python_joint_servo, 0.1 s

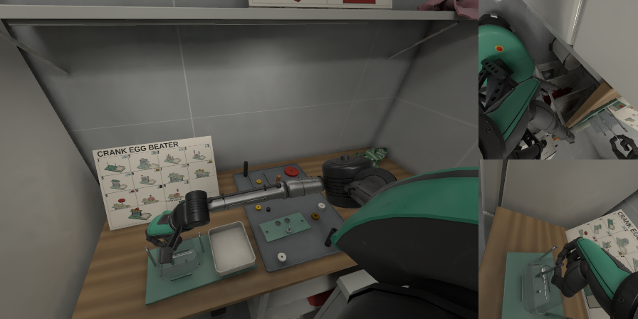R joints 55 46 -82 111 38 -47 36, 435 -41 978, 6 4 -100, 76 64 7, 0, tips 18 37 106, 20 53 108, 6 45 63, -10 43 56, -22 42 51. L joints -24 19 12 78 96 -72 61, 275 231 834, 37 -91 18, -12 15 98, 96, tips 15 12 123, 21 -106 124, 4 -106 125, -13 -107 122, -28 -104 102. Torso joints 426. Base. Head -34 36. Camera 74 -49 1501, 67 -45 -59, -56 -83 0
right.servo_j([0.951, 0.799, -1.429, 1.936, 0.655, -0.815, 0.625])
right.gripper.move(0.000)
right.move_thumb(0.018, 0.037, 0.106)
right.move_index(0.020, 0.053, 0.108)
right.move_middle(0.006, 0.045, 0.063)
right.move_ring(-0.010, 0.043, 0.056)
right.move_little(-0.022, 0.042, 0.051)
left.servo_j([-0.419, 0.335, 0.214, 1.362, 1.671, -1.256, 1.062])
left.gripper.move(0.096)
left.move_thumb(0.015, 0.012, 0.123)
left.move_index(0.021, -0.106, 0.124)
left.move_middle(0.004, -0.106, 0.125)
left.move_ring(-0.013, -0.107, 0.122)
left.move_little(-0.028, -0.104, 0.102)
torso.move(0.426)
base.move(0.000, 0.000, 0.000)
head.move(-0.592, 0.630)

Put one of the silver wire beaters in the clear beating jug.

right.servo_j([0.945, 0.796, -1.430, 1.930, 0.647, -0.810, 0.627])
right.move_thumb(0.019, 0.047, 0.100)
right.move_index(0.021, 0.042, 0.101)
right.move_middle(0.006, 0.044, 0.063)
right.move_ring(-0.011, 0.043, 0.056)
right.move_little(-0.021, 0.041, 0.052)
